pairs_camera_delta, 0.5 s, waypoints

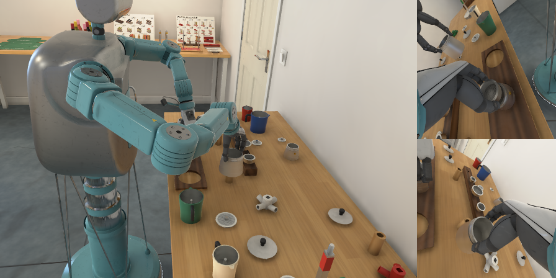R 85 51 1112, -5 88 48, 60 -36 72, 66, tips 15 6 125, 21 87 126, 4 87 125. L -88 10 1318, -13 79 60, -50 -58 65, 48, tips 16 -12 124, 21 -76 125, 4 -76 125. Base. Camera 1532, 5 -88 -48

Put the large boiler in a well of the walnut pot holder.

R: position x=+0 y=-1 z=+0 grip=-15 thumb thumb_x=+0 thumb_y=+10 thumb_z=+0 index index_x=+0 index_y=-6 index_z=+0 middle middle_x=+0 middle_y=-4 middle_z=+0 | L: position x=-2 y=+4 z=+5 rotation rx=-9.0 ry=+2.3 rz=-5.2 grip=-15 thumb thumb_x=-1 thumb_y=-11 thumb_z=-1 index index_x=+0 index_y=+7 index_z=-1 middle middle_x=+0 middle_y=+4 middle_z=-1 | base forward=+0 left=+0 turn_left=+0.0
